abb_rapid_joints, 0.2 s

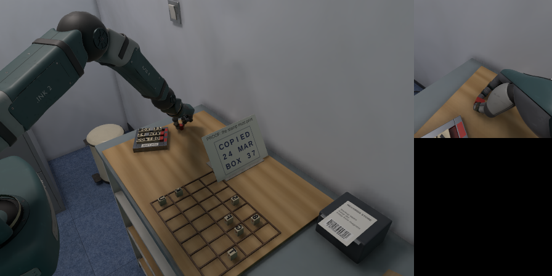R joints -32 65 78 -3 35, 639 395 32, -7 36 -93, 100 8 -5, 2, tips 15 33 124, 16 57 126, 6 44 72. Torso joints 717. Base. Camera 207 -482 655, 43 69 -58, 82 -57 -6
MoveAbsJ [-31.7,65.5,77.7,-2.7,34.6], vmax, fine, tool0;
g_MoveTo 2.5;
Set_thumb [14.7,33.1,124.4];
Set_index [15.8,57.1,125.8];
Set_middle [6.4,44.0,71.8];
Set_torso [716.5];
Set_base [0.0,0.0,0.0];

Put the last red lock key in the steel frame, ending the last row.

MoveAbsJ [-31.5,65.9,84.0,-17.1,51.5], vmax, fine, tool0;
g_MoveTo 0.0;
Set_thumb [15.0,34.7,124.3];
Set_index [15.9,54.4,125.0];
Set_middle [6.4,44.0,71.6];
